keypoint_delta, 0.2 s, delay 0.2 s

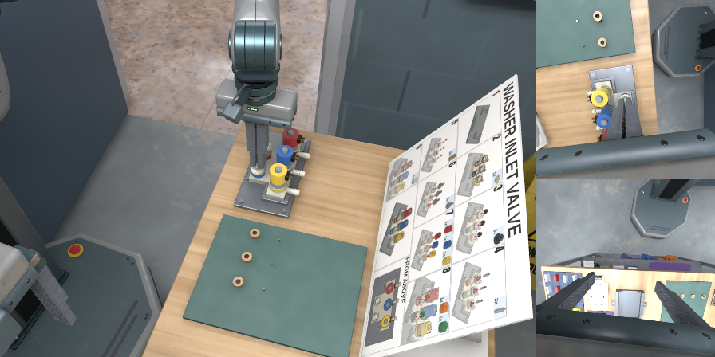R -256 538 173, 0 100 0, 36 0 93, 128. L -17 714 627, 0 100 1, -97 0 26, 3. Camera 776, 0 78 63, 100 0 0

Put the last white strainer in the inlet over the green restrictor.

R500500500500500500500500500 L500499500489501502510501497
